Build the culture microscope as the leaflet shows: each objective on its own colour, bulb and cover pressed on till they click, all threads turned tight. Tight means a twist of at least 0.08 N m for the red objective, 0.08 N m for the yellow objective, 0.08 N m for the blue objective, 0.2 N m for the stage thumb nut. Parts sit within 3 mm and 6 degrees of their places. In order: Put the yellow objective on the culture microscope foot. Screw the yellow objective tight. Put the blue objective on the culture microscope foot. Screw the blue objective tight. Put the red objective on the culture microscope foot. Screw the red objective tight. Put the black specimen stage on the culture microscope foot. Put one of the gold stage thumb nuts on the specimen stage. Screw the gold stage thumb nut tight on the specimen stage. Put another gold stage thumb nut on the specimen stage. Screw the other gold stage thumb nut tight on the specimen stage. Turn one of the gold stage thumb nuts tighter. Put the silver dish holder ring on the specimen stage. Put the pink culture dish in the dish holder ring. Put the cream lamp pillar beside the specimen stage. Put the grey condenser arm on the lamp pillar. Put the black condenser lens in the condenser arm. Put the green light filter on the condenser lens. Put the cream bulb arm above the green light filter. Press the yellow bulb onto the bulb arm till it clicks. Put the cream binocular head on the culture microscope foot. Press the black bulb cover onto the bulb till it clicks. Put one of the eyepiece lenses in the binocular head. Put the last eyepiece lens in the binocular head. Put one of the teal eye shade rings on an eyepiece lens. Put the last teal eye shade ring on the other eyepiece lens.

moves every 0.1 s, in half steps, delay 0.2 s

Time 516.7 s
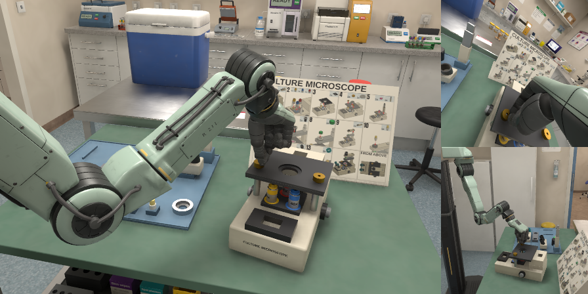C528 R527603425502600501555498584000t519549646i522566648m508552584r486549575e451585353

Rt502508497i502490496r500500499
R498500501t502509497i502489496
Rt502510496i502488495
Rt502511496m500500499
Rt502512496i502487495
Rt502513495i502486494
Ri503485494r500500499
R500500500t503514494i503484493m500500499
Rt503515494i503483493
Rt503515493i503483492
Rt503516493i503482492
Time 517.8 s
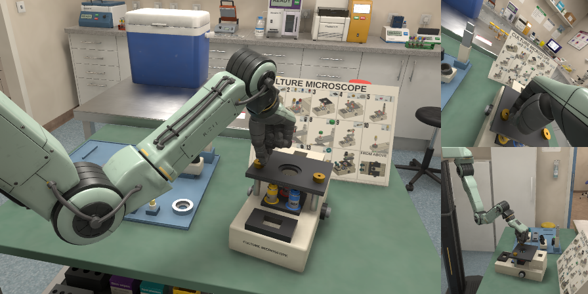C528 R527603425502600500555499584000t519551646i523564648m508552582r486549573e451585353

Rt501499501i500501500m499500507r500499506
Rt503519493i503481492m500500505r500499504
Rt507537480i508464479m500500499r500500499
Rt507540476i509461475
Rt503509497i502491496m500500502r500500502
Rt506527487i506473486m500500501r500500501
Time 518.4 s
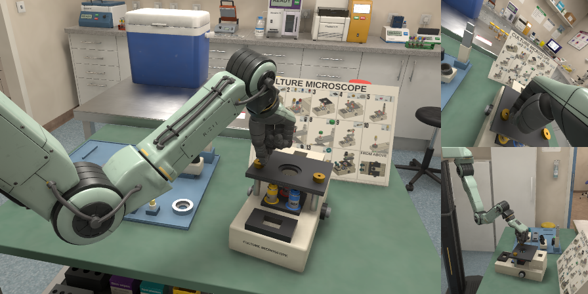C528 R527603425502600501555499584000t518552646i522564648m508552586r486549576e451585353

Rt503509497i502490496m500500504r500500503
Rt506529486i506471485m500500499r500500499
Rt509544472i510456470m500500496r500500497
Rm500500496
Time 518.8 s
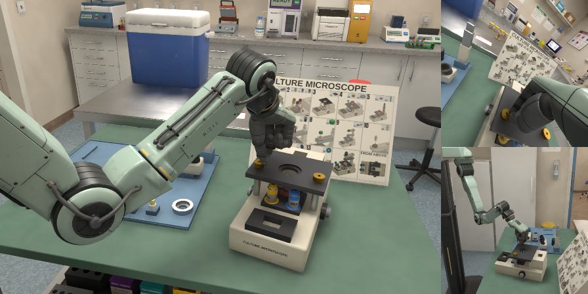C528 R527603425502600501555499584000t518552646i522564648m508552587r486549577e451585353

R498500501500502500500m500500496r500500497
R498500501500506500500t503493504i499506502m500500506r500500506
R500500500500500500500t503496503i499504501
R500500500t505517494i503483493m500500504r500500503
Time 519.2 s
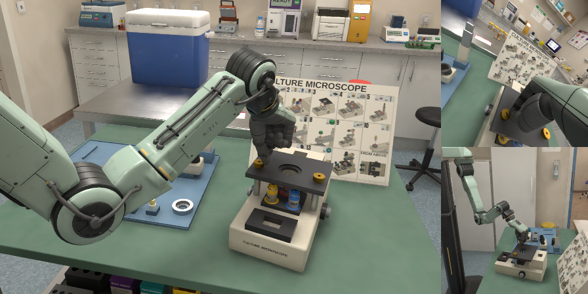C528 R527602425502600501556499583000t516555645i523564648m508552582r486549573e451585353

Rt508538479i508462479m500500497r500500497
Rt510547469i510453468
Rm500500496r500500496
Rm500500496r500500497
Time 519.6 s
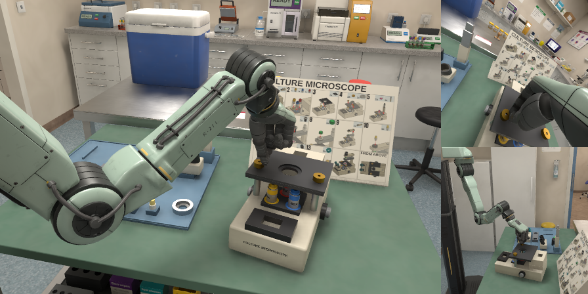C528 R527602425502600501555499583000t516554647i523564649m508552586r486548577e451585353

Rt510537477i508461475m500500498
Rt507510494i503485492m500500503r500500502
Rt505480502i498513500m500500503r500500506
Rt503471503i496522502m500501506r500500506
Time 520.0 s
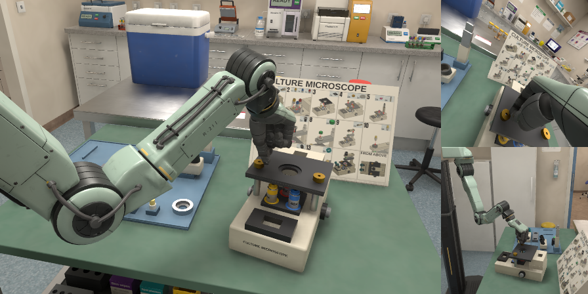C528 R528602425502600501555499583000t515556646i523564649m508552582r486548573e451585353

Ri497521502
Rt500486501i498511501
hold
hold
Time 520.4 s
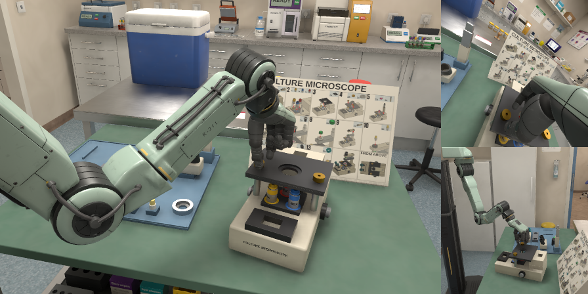C528 R527603425502600501555499583022t519528649i521585650m508553589r486548580e451585353

hold
hold
hold
hold
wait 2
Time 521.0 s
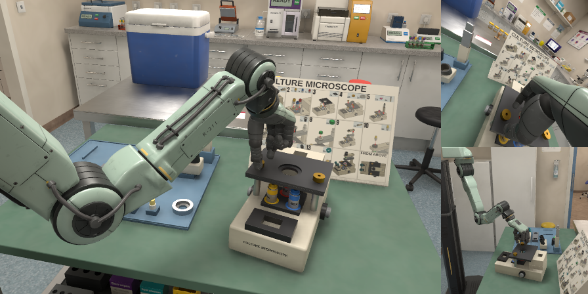C528 R527603425502600501555499583025t519526648i520586650m508553589r486548580e451585353

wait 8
R500500500500492500500
R500500500500486500500
R500500500500484500500
R500498500500482500500
R500498500500482500500
